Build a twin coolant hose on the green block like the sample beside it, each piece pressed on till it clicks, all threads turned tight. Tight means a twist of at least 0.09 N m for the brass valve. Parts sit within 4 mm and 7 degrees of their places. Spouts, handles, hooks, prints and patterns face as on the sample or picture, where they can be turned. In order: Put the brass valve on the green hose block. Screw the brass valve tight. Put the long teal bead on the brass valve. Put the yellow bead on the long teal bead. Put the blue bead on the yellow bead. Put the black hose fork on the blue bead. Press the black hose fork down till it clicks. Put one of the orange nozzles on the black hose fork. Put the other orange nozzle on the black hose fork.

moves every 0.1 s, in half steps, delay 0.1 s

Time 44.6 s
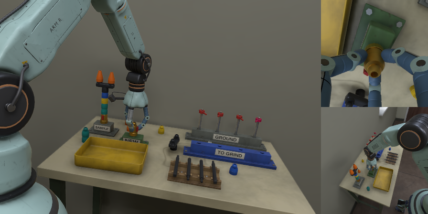C518 R482596479500600500547500588023t500481646i516509647m483510646e452475423

R500500500500608502500
R500500500500608502500
R500500500500610502500
R500500500500608500500
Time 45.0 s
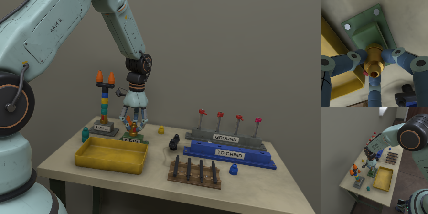C518 R483597479499600500597501526023t500481646i516509647m483510646e452475423

R500500500500610500500
R500500500500608502500
R500500500500610502500
R500500500500610502500
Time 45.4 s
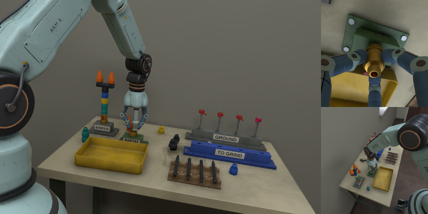C518 R483597479499600500585501447023t500480646i516509647m483510646e452475423

R498500500500608500500
R498500500500610500500
R500500500500608502500t500508497i488493494m509494495
R500500500500596502500t500504499i495497498m504497498
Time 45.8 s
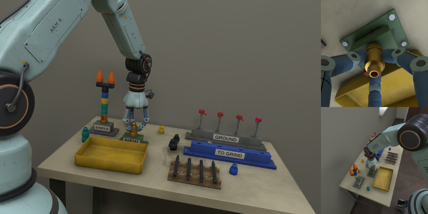C518 R483597479500600500519500402023t500481646i516509647m483510646e452475423

R500500500500578500500t500499500i501500500m499500500
R498500500500536500500t500497500i502501500m498501500
R498500500500490500500t500496500i504502500m496502500
R500500500500446500500t500490500i510506500m491505500
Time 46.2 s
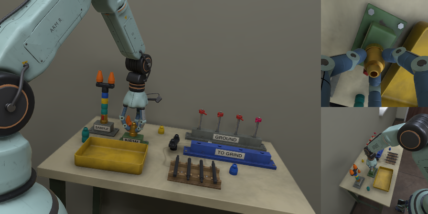C518 R482597479499600500477500403027t500478647i518510647m482511647e452475423

R500500500500414498500t500492500i510506499m493504500
R500500500500398498500t500495500i506504499
R500500500500394500500
R502500500500394500500i499500500
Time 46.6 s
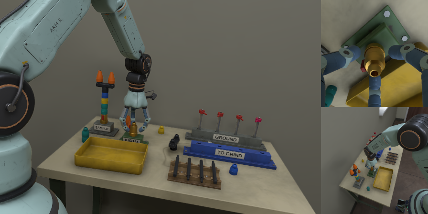C518 R482597479500600500540500409045t500470647i527515646m475515647e452475423

R502500500500396498500
R500500500500396498500
R498500500500394500500
R500500500500394500500
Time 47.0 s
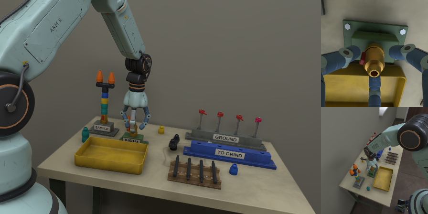C518 R482597479500600500594500465044t500470647i526515647m474515647e452475423

R502500500500394500500
R500500500500396498500
R500500500500394498500
R500500500500392500500
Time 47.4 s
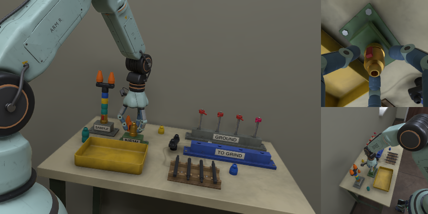C518 R483597478500600500591500542044t500470647i526515647m474515647e452475423

R500500500500394500500
R500500502500396498500
R500500500500394498500
R500500500500394500500
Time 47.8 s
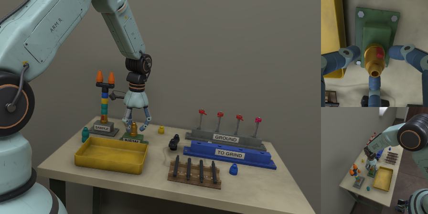C518 R483597479500600500533500594044t500470647i526515647m474515647e452475423

R500500500500394500500
R500500500500394498500
R500500500500396498500t500503500i498499500m502499500
R500500500500394498500t500506500i496497500m504497500
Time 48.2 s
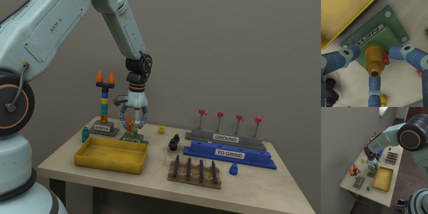C518 R483597479500600500456500590044t500470647i526515647m474515647e452475423

R500500500500396498500
R500500500500404500500t500506500i496497500m504497500
R500500500500422500500t500506500i496498500m504497500
R500500500500452498500t500506500i496498500m504498500
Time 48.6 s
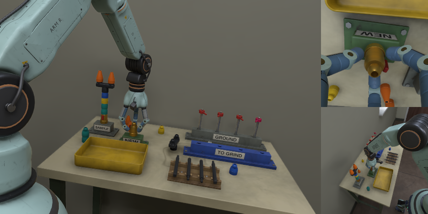C518 R483597479499600500407499537033t500477647i522512647m479512647e452475423

Rt500506500i496498500m504498500
R498500500500496500500t500501500i496498500m504498500
Ri496498500m505497500
Rt500503498i499500499m501499499
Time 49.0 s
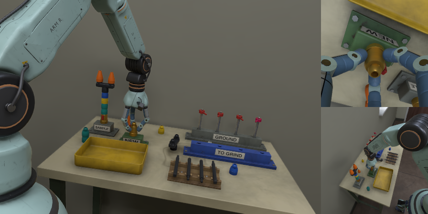C518 R483597479500600500403500523025t500479648i518510647m482510647e452475423

R500500500500502500500t500508497i495497497m505497497
R500500500500520500500t500513495i489494494m512494494
R500500500500546500500t500518492i482490490m519490490
R500500500500572502500t500519491i480489489m520488488
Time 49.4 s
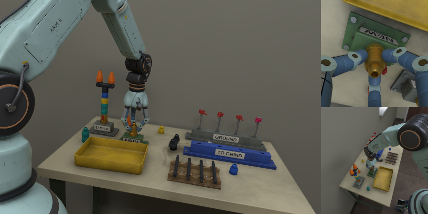C518 R483597478500600500408500539022t500482647i517509646m483510646e452475423

R498500500500594502500
R498500502500602502500m519487488
R498500502500606502500
R500500502500606500500
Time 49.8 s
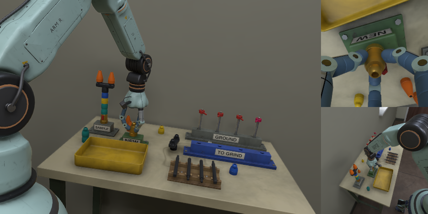C518 R483597478499600500459500591022t500482647i517509646m483510646e452475423

R500500502500606500500
R500500502500606502500
R500500502502608502500
R500500502502608502500
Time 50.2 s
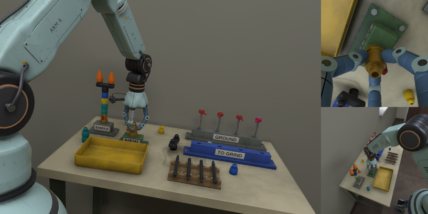C518 R482597478500600500536500593022t500482647i517509646m484510646e452475423

R500498502500608502500
R502500502500608502500
R502500502500608500500
R502498500500608500500
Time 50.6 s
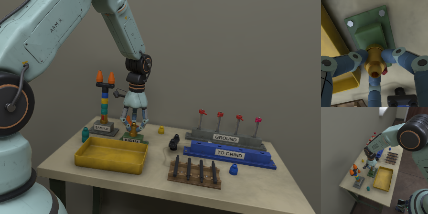C518 R482597479499600500592500539022t500482647i517509646m484510646e452475423

R502500500500606500500
R502500500502608502500
R502498500502606502500
R502498500500606500500
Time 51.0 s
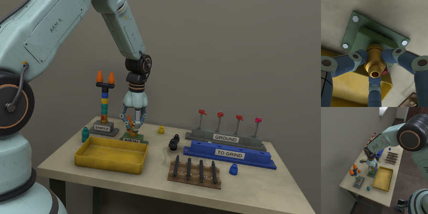C518 R482597479499600501592501461022t500482647i517509646m484510646e452475423

R502500500500606500500
R500500500500594502500
R500498498500578502500i480491489m518486489
R500498498500560500500
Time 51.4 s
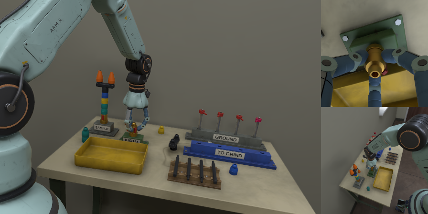C518 R482597479499600501545501411022t500482647i517509646m483510646e452475423

R500500498500544500500
R500498498500534500500
R500498498500532500500
R500500498500532500500
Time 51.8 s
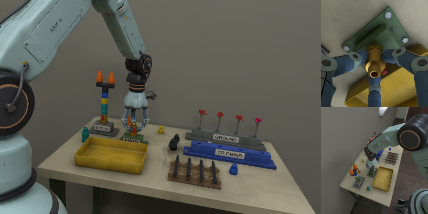C518 R483597479500600501517501402022t500482647i517509646m483510646e452475423

R500498498500530500500
R500498498500532500500
R500498498500532500500
R500498498500526500500
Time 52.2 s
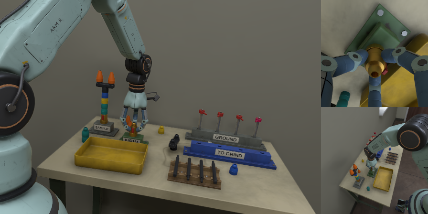C518 R483597479500600501494501400022t500482647i517509646m484510646e452475423

R500498498500516500500
R500498498500512500500
R500498500500510500500i479493489m517484489
R500500500500496500500
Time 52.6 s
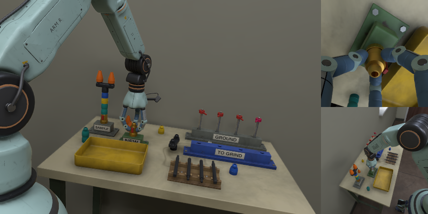C518 R482597479500600501484501401022t500482647i518508646m485511646e452475423

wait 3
Rt500517492i478494489m516483489
R500498498t500509496i488497495m508491495
R500496498t500501500i500499500m501500500
R500494500t500498500i502501500m498501500
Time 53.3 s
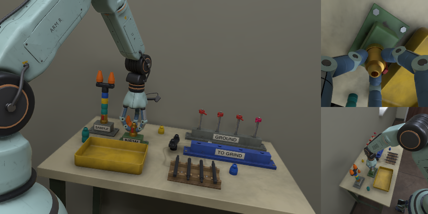C518 R482597479500600501487501401023t500481647i518508646m484511646e452475423

R500494500t500496500i503502500m497502500
R500486500t500491499i506505500m493503500
R500476500i506505500m493503500
R498468496500494500500t500495499i503503500m495501500
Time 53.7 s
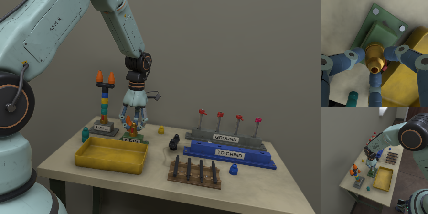C518 R482594479500600501487501401037t500473647i524512647m478514647e451473421

R495464492500484500500t500499500
R491468487500476500500
R486480481500468500500
R482490480498464500500
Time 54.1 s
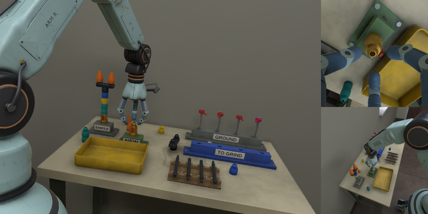C518 R481587476500600501504501400040t500472647i525513646m476514646e448469417

R480492480498462500500i499501500
R480494478500462500500
R482494478500462500500
R480496478500462500500
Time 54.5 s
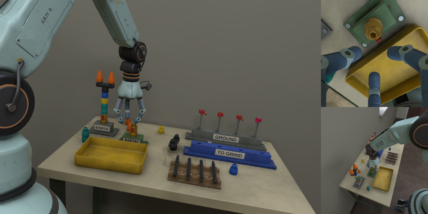C518 R476586471500600501533501405040t500472647i524514646m476514646e446465414

R478496480500462500500
R478498480500462500500
R478498482500464500500
R476498482498464500500
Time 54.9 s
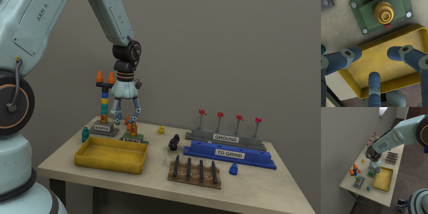C518 R471585467500600501558501418040t500472647i524514646m476514646e443463410

R474498483498462498500
R474498487500462500500
R473500489500462500500
R473502489500462500500
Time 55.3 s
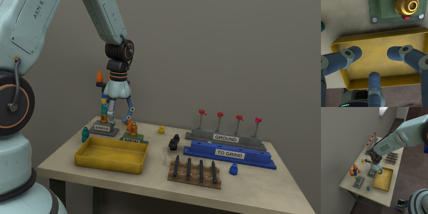C518 R466585464500600500579500438040t500472647i524514646m476514646e440461408

R473500491500464500500
R471500493500462500500
R470502497500462500500
R470504501498462500500
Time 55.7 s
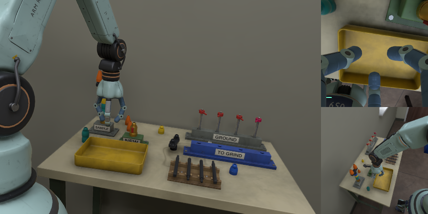C518 R459585462500600501593500463040t500472647i524514646m476514646e437459407

R472504505498464500500
R473502507500464500500
R471504507500462500500
R473504509500462500500
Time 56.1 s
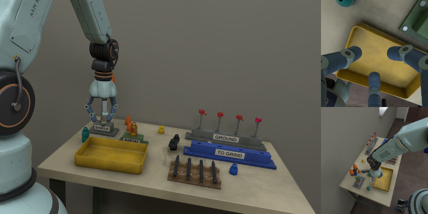C518 R453586463500600500600500491040t500472647i524514646m476514646e435459408

R473504513500462500500
R473504515500462500500
R475506515500464500500
R476508517500464500500
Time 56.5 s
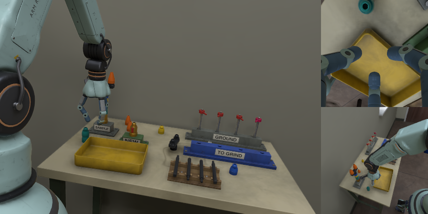C518 R448587466500600500598500519040t500472647i524514646m476514646e433460410

R476508517500462500500
R478508516500462500500
R478508518500462500500
R480508518500464500500
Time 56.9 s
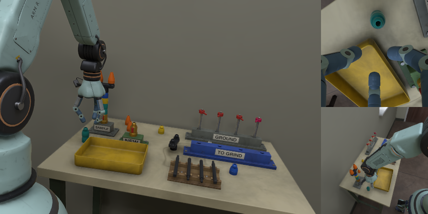C518 R443589470500600500589500546040t500472647i524514646m476514646e432462413

R480510518500464500500
R480512520500462500500
R480514520500462500500
R484516516500466502500
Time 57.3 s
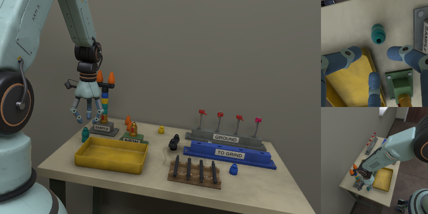C518 R438592474501600499572500569040t500472647i524514646m476514646e430464417

R489518511502472502500
R495516507502480500500
hold
R498500500500498500500
